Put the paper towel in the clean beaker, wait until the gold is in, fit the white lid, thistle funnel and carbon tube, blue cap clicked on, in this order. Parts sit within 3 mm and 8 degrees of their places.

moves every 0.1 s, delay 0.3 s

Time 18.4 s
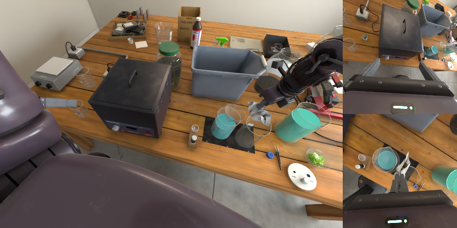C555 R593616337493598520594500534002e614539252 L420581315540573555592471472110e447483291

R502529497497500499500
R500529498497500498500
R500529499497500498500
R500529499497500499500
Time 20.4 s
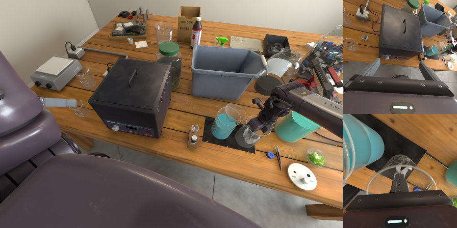C555 R602662332500600500594500534002e603559265 L420581315540573555592471472110e447483290

R500499499500500500540
R500499498500500500540
R500499498500500500539
hold
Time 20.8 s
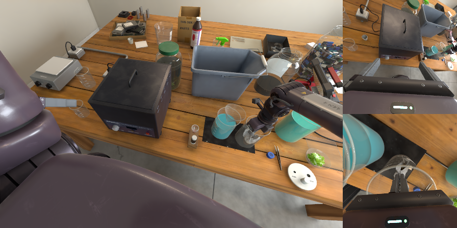C555 R602662332500600500594500534002e603559265 L420581315540573555592471472110e447483290

hold
hold
hold
hold
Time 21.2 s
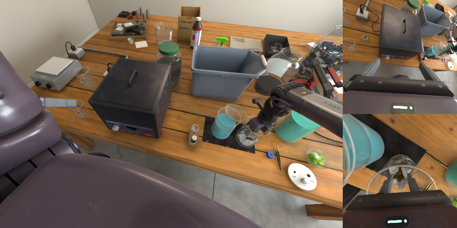C555 R602662332500600500594500534044e603559265 L420581315540573555592471472110e447483290

R500498499
R500487499503500501500
R500473498507500502500
R501460497510500504500
R502453496513500505500
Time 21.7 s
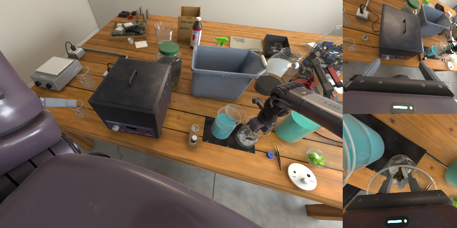C555 R602662332500600500594500534044e603559265 L420581315540573555592471472110e447483290

R503458494516500506500
R503467490517500507500
R506474481518500507500
R509477474518500506500
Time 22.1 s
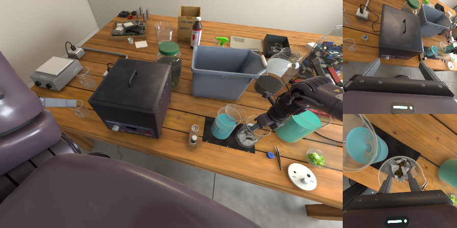C555 R602646331495599514594499534044e615551252 L420581315540573555592471472110e447483290

R509481472515500506500
R507485476512500505500
R504493485
R501498495502499501500
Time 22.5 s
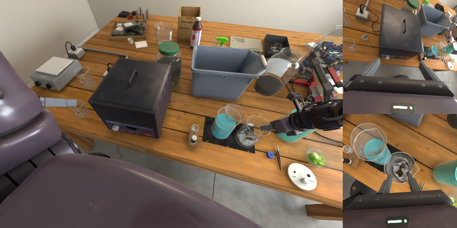C555 R605634324487591540594499533044e626550225 L420581315540573555592471472110e447483291

hold
hold
hold
hold
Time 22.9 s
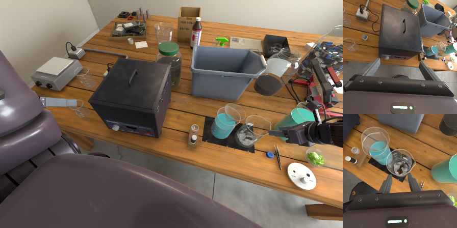C555 R607629318482585550594500534044e628551212 L421580315540573555592472472110e447483292

hold
hold
R507506493500507500500
R516513486500514500500
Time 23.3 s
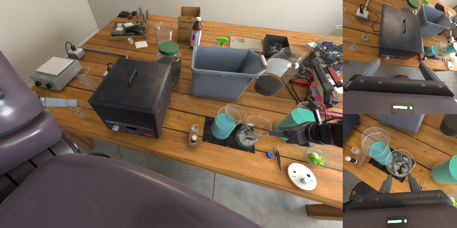C555 R607630318482585550594500534044e628551211 L420581315540573555592471472110e447483291

R521516480501517500500
R522516478501518500503
R523516478501518500500
R523517479501518500500
